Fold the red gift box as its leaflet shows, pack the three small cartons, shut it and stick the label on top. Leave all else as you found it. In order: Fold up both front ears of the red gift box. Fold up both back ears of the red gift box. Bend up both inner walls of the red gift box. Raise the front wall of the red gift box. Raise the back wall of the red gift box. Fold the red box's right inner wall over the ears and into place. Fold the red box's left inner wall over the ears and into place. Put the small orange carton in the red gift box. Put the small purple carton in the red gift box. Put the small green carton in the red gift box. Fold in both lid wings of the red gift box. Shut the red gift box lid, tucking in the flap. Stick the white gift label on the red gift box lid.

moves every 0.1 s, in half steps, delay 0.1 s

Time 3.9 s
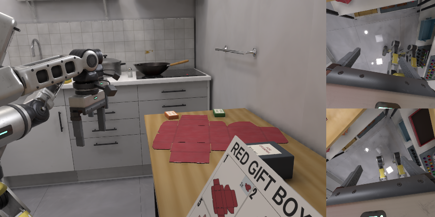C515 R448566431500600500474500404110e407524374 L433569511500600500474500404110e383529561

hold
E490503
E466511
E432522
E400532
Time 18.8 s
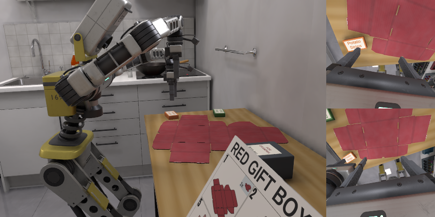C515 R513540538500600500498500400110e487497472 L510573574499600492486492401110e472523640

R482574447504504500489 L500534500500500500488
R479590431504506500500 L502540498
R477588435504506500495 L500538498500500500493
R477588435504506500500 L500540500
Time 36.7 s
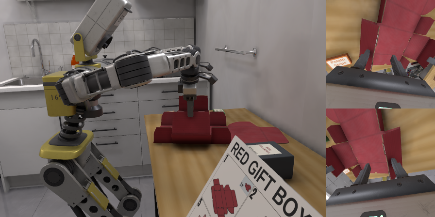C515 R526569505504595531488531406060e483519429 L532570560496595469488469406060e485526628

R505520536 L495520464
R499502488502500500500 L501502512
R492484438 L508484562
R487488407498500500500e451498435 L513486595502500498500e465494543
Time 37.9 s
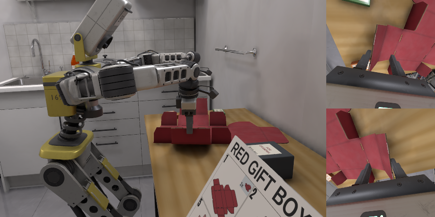C515 R522580480503598520487520403056e472524416 L535580587498599483488483402053e477529637

R484504467484500501497e490488495 L470456504524482498496
R482490479486500501500 L474466480514472499500
R483476493486500503496 L482490475504466500495e504484494
R485468509488500501500 L484504477500464502500
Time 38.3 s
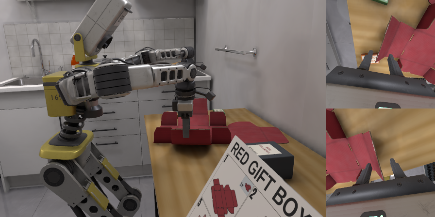C515 R518580473502600509487509401053e470522414 L529573590500600500499500400043e475525638

R485466517490500499497 L484504475500464502496
R488476525492500497500 L484504473500462500500
R490486533493500492500 L486504475500462500496
R491498539495500490500 L486504477498462500500
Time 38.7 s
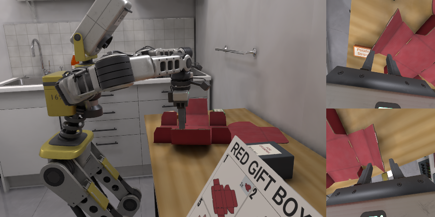C515 R515574476502600501487501401048e472518417 L526574585500600501527501404034e476524637

R491502541497500488496 L484504475498462500495
R493502541499500488500 L484504475500462500500
R493502541499500490500 L484504475500464500496
R493504541499500490500 L486504475500464500500e505490492
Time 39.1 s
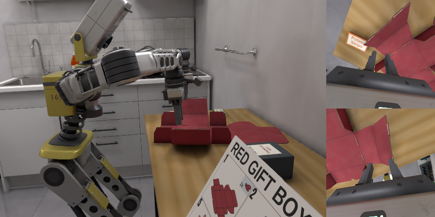C515 R513574485510599498487500401044e475516421 L522575580500600500553500415025e477524636

R491504543499500488497e516484525 L486504477500462500495
R491502543499500488500 L484504477500462500500
R493502541499500490500 L484504475498462500496
R493504541499500490500 L484506475500462500500
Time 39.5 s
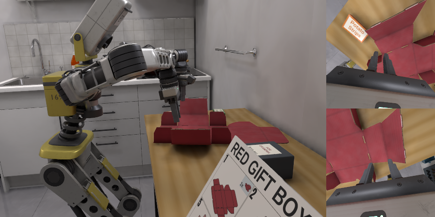C515 R512574494519598497487500401041e479513427 L519576575500600500574500433016e478522634

R493504541499498488496 L484504475500462502496
R491504541499498488500 L486504477500462500500
R491506539499500490500 L486504475500464500500
R490516531499500492500 L484504475500464500500
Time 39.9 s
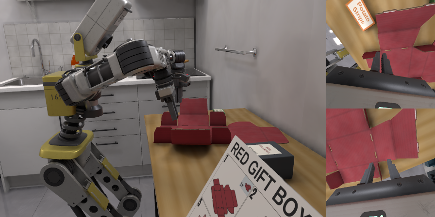C515 R510575503527596497488500401037e483511434 L516577570500600500590500456007e480521632

R487528521 L484508477498462500493
R485536509500500498500 L486526479498466500500
R486536503 L489540483500474500500
R490524501e502500506 L493530490500486500500
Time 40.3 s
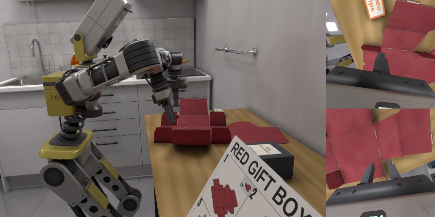C515 R507580507531595496487500401037e487512439 L513580564500600500598500481000e482521630

Re500496504 Le500496496
hold
hold
L504514500
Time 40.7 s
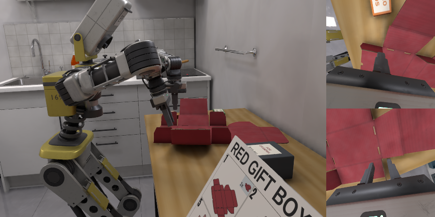C515 R506583508531595496487500401037e487512440 L512583563500600500599500487000e483521629

L504524500
L502522498
L502514494
L512512493
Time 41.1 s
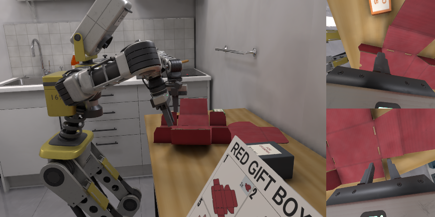C515 R506583508531595496487500401037e487512440 L513586563500600500599500487000e483523629

L524512492
L538516493
L548520495
L550526496
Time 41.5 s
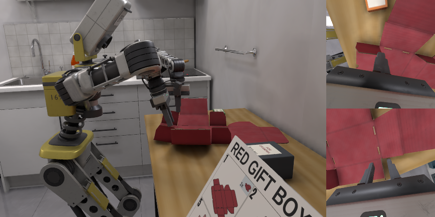C515 R506583507531595496487500401037e487512440 L517586561500600500599500487000e486523626

R502500500500500500463 L544530497
R502500500 L526526498
hold
hold
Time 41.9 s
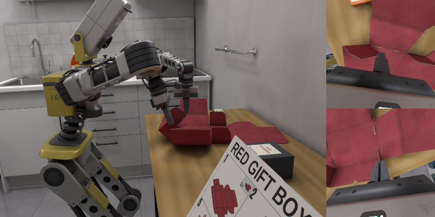C515 R506583507531595496487500401003e487512440 L525588560500600499599500487000e489525622

R502500500500500502500 L500514502
R512504499501500514500 L506512502
R524508500502502528500 L514508501
R534514500504502534500 L518494499
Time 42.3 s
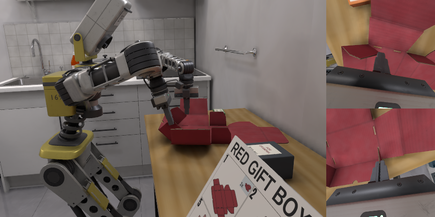C515 R507583508527596497487500401002e487513440 L526589560501600500599499487000e489525622

R542520499504502534500 L518474497
R546528495504500530500 L526456496
R548534493504500522500 L530452498
R546540493501502510500 L522468498
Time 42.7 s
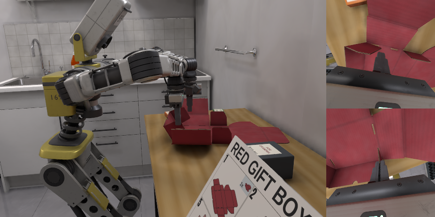C515 R514584507501600500487500401002e489519440 L530584560500600500599500487000e490523619

R540540495 L508488497
R524532496
R508522499500500496533
hold
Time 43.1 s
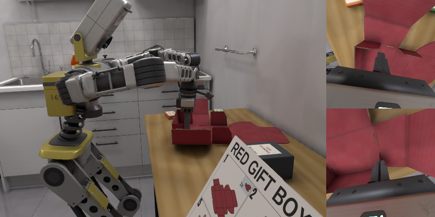C515 R522589506495600501486500401003e492523443 L533580559500600500599500487000e490522618

hold
hold
R506498500 L506500502
R532492494 L534498500
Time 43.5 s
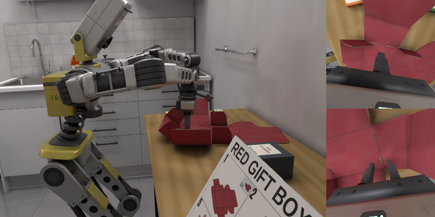C515 R522591506497600501487500401036e492523442 L533580559500600500599500487000e490522618

R557482490500500498500 L562496500
R571478487 L576494499
R573478487500500496500 L576498499
R573478487e508492529 L562516500
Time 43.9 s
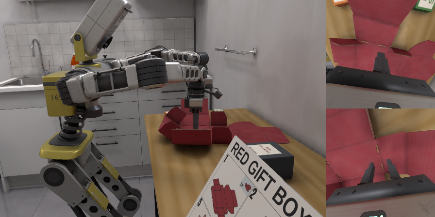C515 R532587504497600501486500401036e493524445 L544579559500600500599500487000e494523612

R567480487500500496500e510496531 L546534501
R542486493e505498520 L526528500
R514496497
L500500500
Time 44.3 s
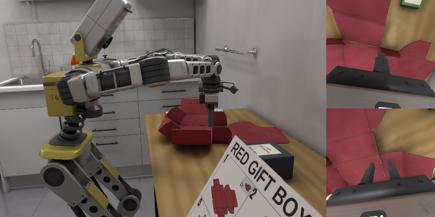C515 R545584502499600500487500401036e494523451 L554583559500600500599500487000e497527604

hold
L500502500
L502512498e502498496
L504524494
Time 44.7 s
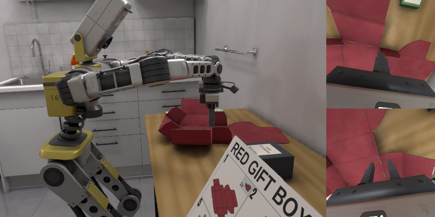C515 R545583502500600500486500401036e494523451 L554584559500600500599500487000e497527604

L501522492
L497516492
L488512495
R502502500 L476514498502500502500
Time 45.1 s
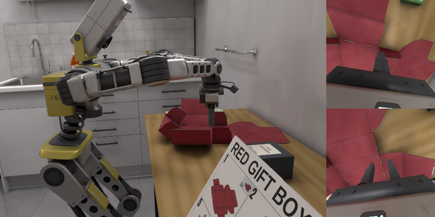C515 R545583502500600500486500401036e494523451 L554586558501600499599499487000e498527603

L460516503
L448518508
L447526510
R500500500500500500464 L451530510
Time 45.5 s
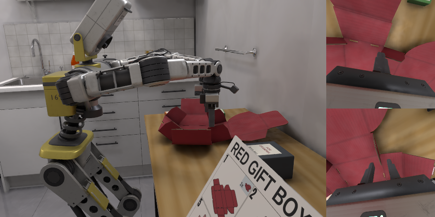C515 R545583502500600500486500401036e494523451 L548586557502600500599498487000e496526608

L468528506
L486520505
hold
R502502498498502498500
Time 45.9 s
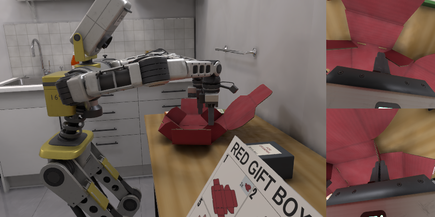C515 R545583502500600501487501401002e494523451 L541588558502600500599498487000e494526613

R496506502495502484500 L490512503
R488510507494502472500 L484508503
R478514508494500466500 L482494505
R469520508495500464500 L482474503
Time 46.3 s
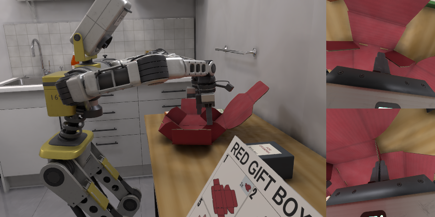C515 R543583503510599498487500401002e493521448 L540589559501600500599500487000e494526614

R458528507496500470500 L476456504
R452534507499498480500 L474450502
R452538507500498494500 L482466503
R460538505500500500500
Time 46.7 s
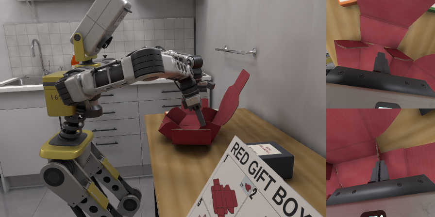C515 R537585505535593495486500401003e490517443 L535581559500600500599500487000e491522617

R476532504497498492500
R488526501497498480500
R496518500499498486500
hold
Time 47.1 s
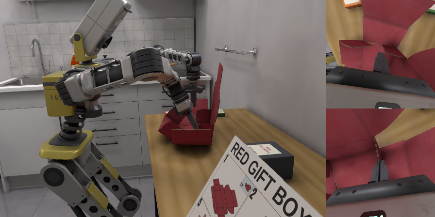C515 R531589505546589494487500401002e490517443 L534580560500600500599500487000e491522617

R502510500
hold
R502510500500500502500
hold
hold
R500510498 L502502500
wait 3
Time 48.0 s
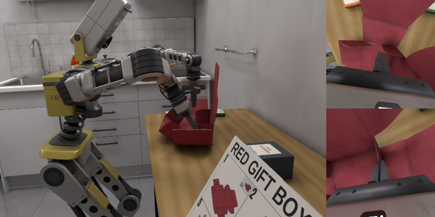C515 R531590506548587494487500401002e490517443 L534580560500600500599500487000e491522617

L476492504500500500527
L451486510500500500540
L439484514500500500540e473482536
L437490513498498502514
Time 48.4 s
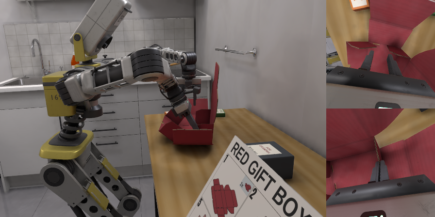C515 R531590506548587494487500401002e490517443 L527578561501600500599500487049e489521620

L443508510
L454526507
L474530504
L496524500
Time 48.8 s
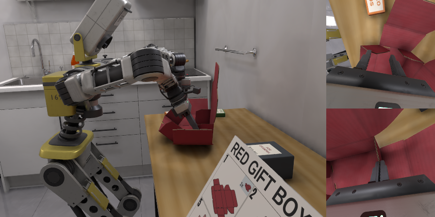C515 R531590506548587494487500401002e490517443 L516580563500600500599500488053e484520627

L522510496
L544498493
L553500490
L553504488
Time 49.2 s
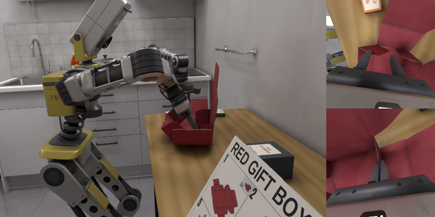C515 R531590505548587494487500401002e490517443 L521581562499600500599501488053e485521626

L551510488
L549512490
L544518493
L536520493
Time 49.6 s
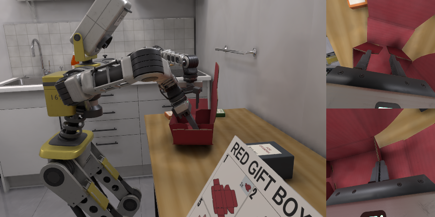C515 R531590505548587494487500401002e490517443 L531582560499600500599501488053e490523620

L522516496
hold
hold
hold
R500510500500500504522
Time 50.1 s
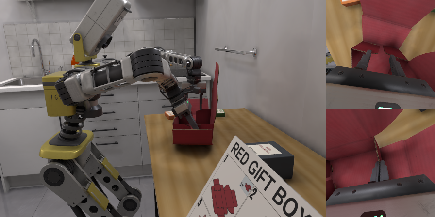C515 R531590505548587494487500401002e490517443 L534583559499600500599501488052e491524617

hold
hold
hold
R502490502
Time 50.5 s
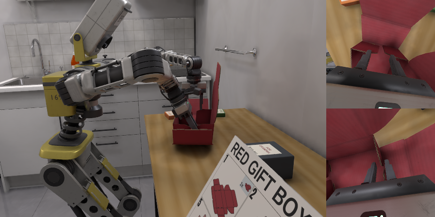C515 R531591505547588494487500401024e490518443 L534583559500600500599500488053e491524617

R502468500
R500442494500500504500
R495420484501500512500
R491424459501500516505
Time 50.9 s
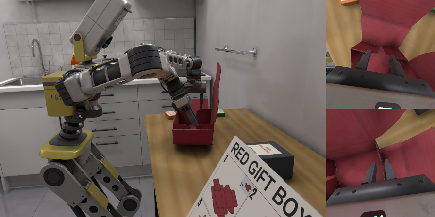C515 R531582505545589494487500401024e489514441 L534583559500600500599500488053e491524617

R485450425501500516500e451482431
R477478399501500516500e442500416
R470496394503500516497e436514412
R466504396503500516493
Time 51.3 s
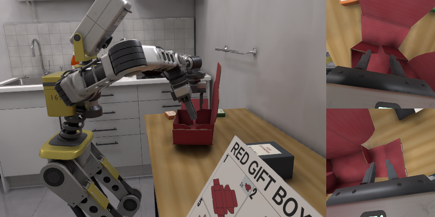C515 R527572488534594496487500401028e479511428 L534583559500600500599500488053e491524617

R464506396501500514500
R470524414499500514500
R478556447501500514500
R488562477501500510500 L502512500
